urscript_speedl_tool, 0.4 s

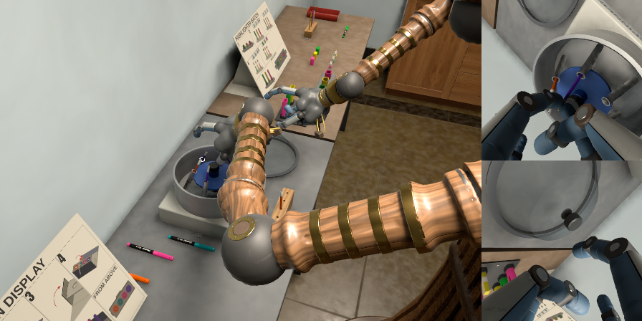R 170 875 1247, -60 70 37, -60 -71 37, 47, tips 0 31 133, 34 0 179, 0 97 179, -34 0 179. L -29 813 982, -27 83 50, 82 47 -33, 47, tips 0 -31 133, 11 0 178, 0 -97 179, -10 0 177. Base. Camera 1829, 1 65 76, 100 -2 0

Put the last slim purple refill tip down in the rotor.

speedl(in_tool([0.000, 0.000, 0.000, 0.00, 0.00, 0.00]), a=5) # right
rq_move(193) # right
set_thumb([0.000, 0.000, 0.000]) # right
set_index([0.000, 0.000, 0.000]) # right
set_middle([0.000, 0.000, 0.000]) # right
set_ring([0.000, 0.000, 0.000]) # right
speedl(in_tool([-0.002, 0.033, 0.031, 0.00, 0.00, 0.00]), a=5) # left
rq_move(194) # left
set_thumb([0.000, 0.000, 0.000]) # left
set_index([0.000, 0.000, 0.000]) # left
set_middle([0.000, 0.000, 0.000]) # left
set_ring([0.000, 0.000, 0.000]) # left
set_base([0.000, 0.000, 0.000])
